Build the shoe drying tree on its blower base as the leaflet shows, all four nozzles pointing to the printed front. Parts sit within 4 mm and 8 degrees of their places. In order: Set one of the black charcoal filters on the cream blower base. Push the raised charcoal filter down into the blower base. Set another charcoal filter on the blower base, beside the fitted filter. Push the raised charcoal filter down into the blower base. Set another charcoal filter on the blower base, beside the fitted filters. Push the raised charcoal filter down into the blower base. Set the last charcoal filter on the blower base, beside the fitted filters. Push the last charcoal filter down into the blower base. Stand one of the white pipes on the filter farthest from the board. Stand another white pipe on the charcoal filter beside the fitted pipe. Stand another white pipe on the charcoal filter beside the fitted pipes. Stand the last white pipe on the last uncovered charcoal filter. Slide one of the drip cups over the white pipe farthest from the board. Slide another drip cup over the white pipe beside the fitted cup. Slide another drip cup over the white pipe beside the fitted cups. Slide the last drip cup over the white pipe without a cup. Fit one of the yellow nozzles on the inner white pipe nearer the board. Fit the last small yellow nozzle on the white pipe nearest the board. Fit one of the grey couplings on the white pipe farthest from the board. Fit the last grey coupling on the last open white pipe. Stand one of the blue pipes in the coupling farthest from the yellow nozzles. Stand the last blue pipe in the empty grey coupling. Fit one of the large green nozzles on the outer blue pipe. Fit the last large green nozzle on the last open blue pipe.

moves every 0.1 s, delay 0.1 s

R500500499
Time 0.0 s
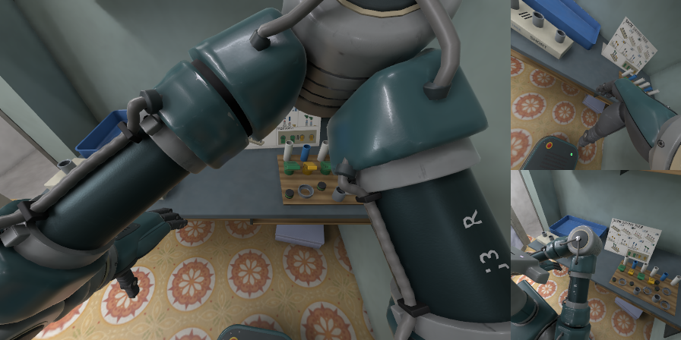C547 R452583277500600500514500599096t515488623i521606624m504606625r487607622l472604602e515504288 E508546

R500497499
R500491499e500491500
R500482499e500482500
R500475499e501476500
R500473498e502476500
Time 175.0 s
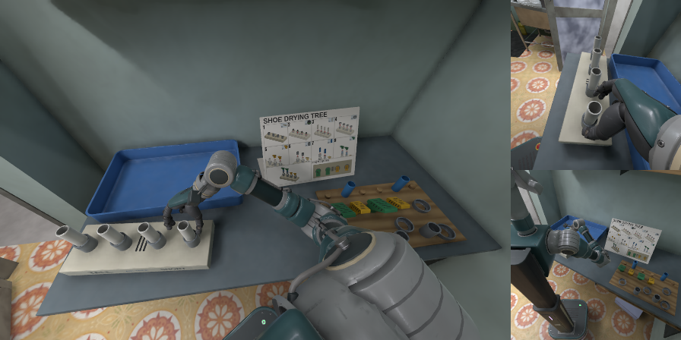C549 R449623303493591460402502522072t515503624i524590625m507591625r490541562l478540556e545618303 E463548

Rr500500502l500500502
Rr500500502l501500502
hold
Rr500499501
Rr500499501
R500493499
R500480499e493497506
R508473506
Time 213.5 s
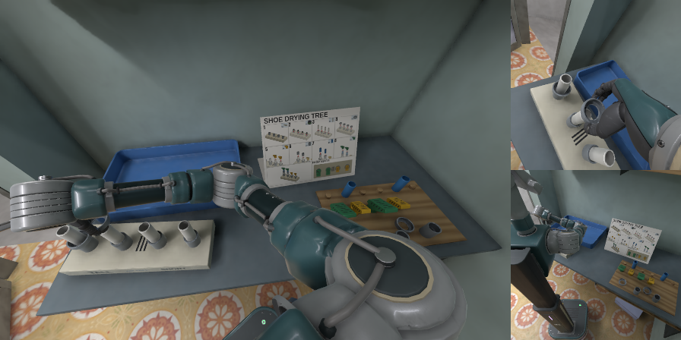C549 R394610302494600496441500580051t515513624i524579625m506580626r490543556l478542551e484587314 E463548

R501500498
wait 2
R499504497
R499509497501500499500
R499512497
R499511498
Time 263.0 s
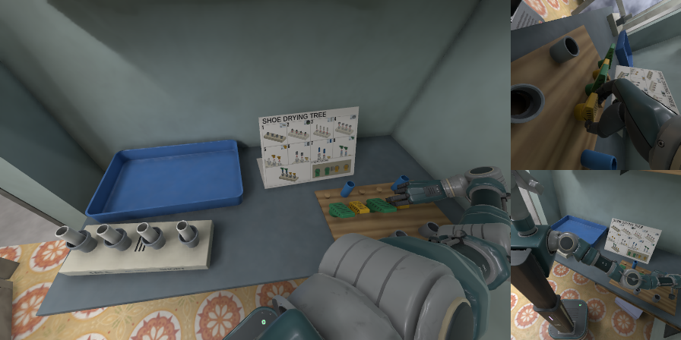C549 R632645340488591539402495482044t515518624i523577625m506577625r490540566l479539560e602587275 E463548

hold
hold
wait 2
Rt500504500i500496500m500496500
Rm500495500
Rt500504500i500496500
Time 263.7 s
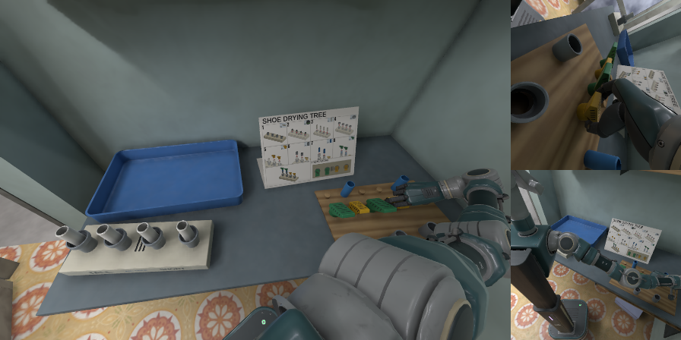C549 R632647340488591539402495482043t515518624i523576625m506576625r490540566l479539560e602587276 E463548

Rt500503500i500496500m500495500
Rt500503500i500496500m500495500
Rt500503500i500499500m501500500
Rt500506499i500498500m500497499r500500499l500500499
Rt501517496i499493498m500492497r500500497l500500497
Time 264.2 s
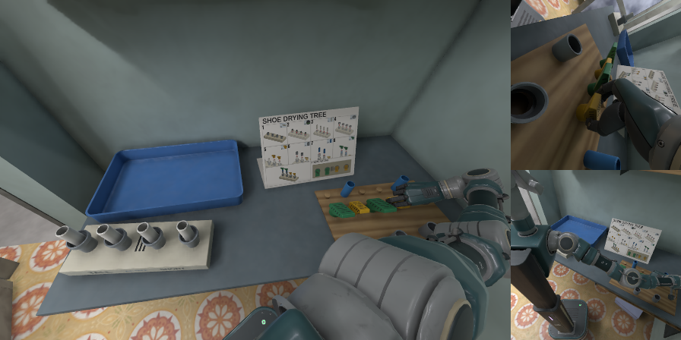C549 R632647340488591539402495482034t515522624i524571625m506571626r490540566l479539560e602587276 E463548

R497499499t502526492i499487497m499486495l501500497
Ri499487497r500500497
R497496499t502526492i499486497m499486495r500500497l501501497
R498490499m499486495r500500497
R497483499r500500497
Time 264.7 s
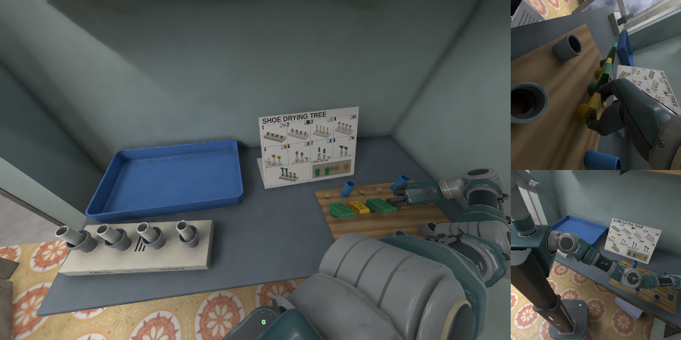C549 R632646340488591539402495482030t515524624i524570625m506570625r490540562l479540556e602587275 E463548

R497477499t503527491r500500497l500500498
R493471500
R486464503r500501497l500500498
R474462506e504500483
R460465510500500501500
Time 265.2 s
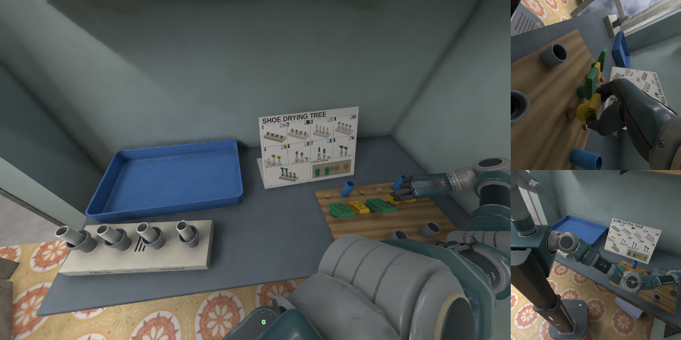C549 R629635341489591539402496482030t515524624i524570625m506569625r490540558l479540553e604586270 E463548

R449473513501500501500r499501499l500501499
R443483515502500502500
R441491516502500502500
R440496516503501503500r500502499l500501499
R440498516504501503500e490517498
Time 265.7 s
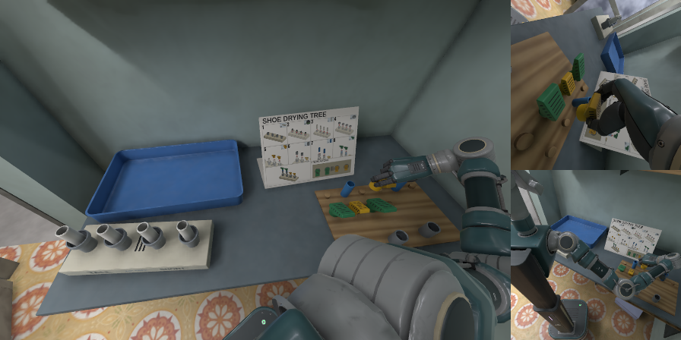C549 R606623347488591541402495482030t515524624i524570625m506569625r490542557l478541551e602593262 E463548

R440499516505501503500e490516500
R440499516505501503500e490515502
R440500515505501504500
R440499514505500504500
R440498512505500504500
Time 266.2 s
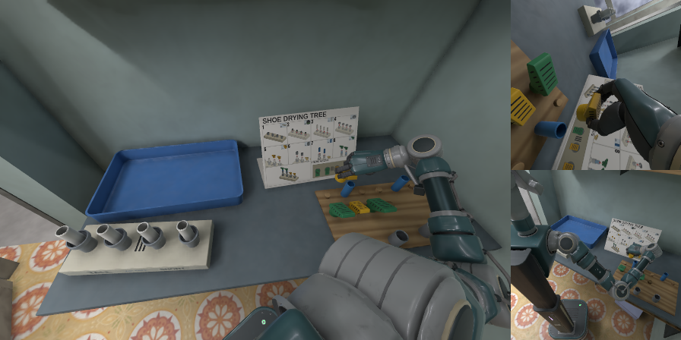C549 R576622355485587547402492484030t515524624i524570625m506569625r490543556l478542551e597601261 E463548

R440498511505501503500
R439498509505501503500
R439497508505501503500
R439496506505501503500
R439495504504501503500
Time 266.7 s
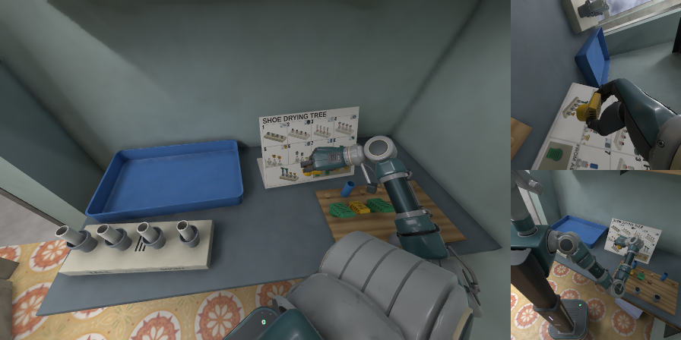C549 R546621360481582554402488484030t515524624i524570625m506569625r490543556l478542551e592608265 E463548

R439495502e492504516
R439495501502500502500
R438494499
R438493496
R439492493500501500500
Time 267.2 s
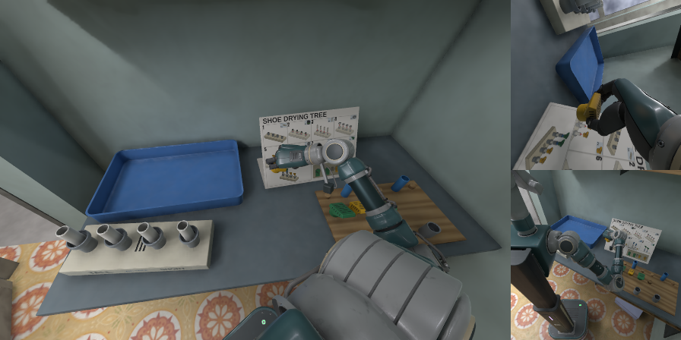C549 R516619361479579558402485485030t515524624i524570625m506569625r490543556l478542551e587611273 E463548

R439491491499501499500
R439490489498501499500e475505534
R440490487497500499500e468507535
R441489483497500498500e462508533
R442488480496500498500e458507532
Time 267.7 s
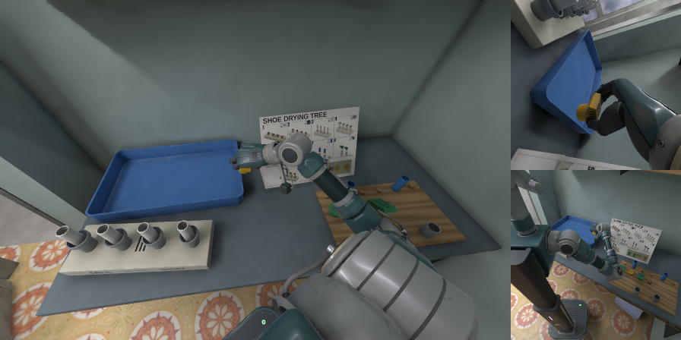C549 R486615356481581556402486487030t515524624i524570625m506569625r490543556l478542551e576612289 E463548

R443486476496500498500e452508529
R445486473495500498500e448507526
R448485469495501497500e446505522
R451484466495501497500e445503518
R454483462495500497500e444502514
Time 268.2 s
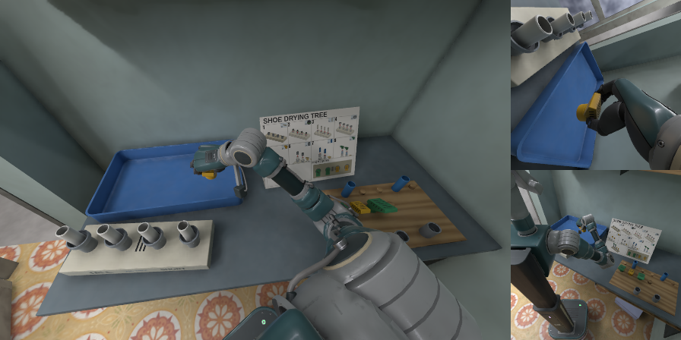C549 R459609344486586550401490490030t515524624i524570625m506569625r490543556l478542551e551616303 E463548

R457483458495500498500
R460483455496500498500
R464482453497500498500
R466482452497500498500i498486496m500487496
R467483451497500498500
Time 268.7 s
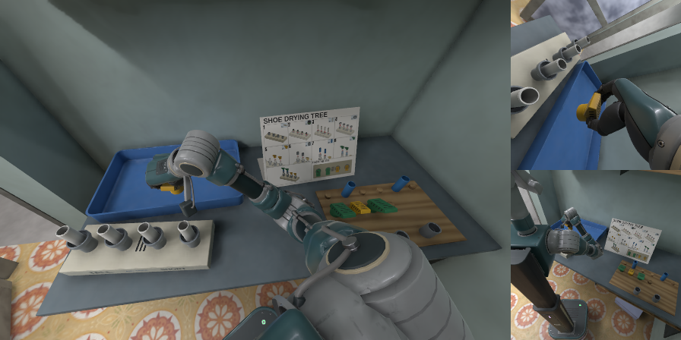C549 R439601324490590543401493491030t515524624i524570625m506569625r490543556l478542551e523615308 E463548

R468485452498500499500e455486501
R471491457498500500500e469480510
R477502465499500500500e485480514
R484513474e496487511
R492519485e505499503
